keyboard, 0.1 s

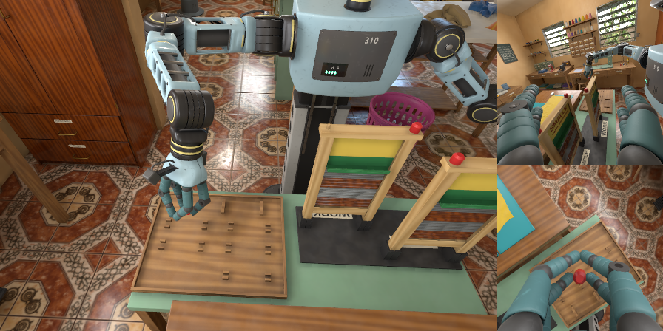R -137 508 355, -17 94 -29, -80 4 60, 0, tips 18 -6 131, 19 6 131, -19 16 131, -19 -17 131. L 597 261 549, -95 7 -31, -29 22 93, 112, tips 19 66 131, 19 -66 131, -19 -66 131, -19 66 131. Base. Camera 1556, 1 73 69, 100 -1 0

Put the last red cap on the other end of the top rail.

R> d16 r15 w7 l1
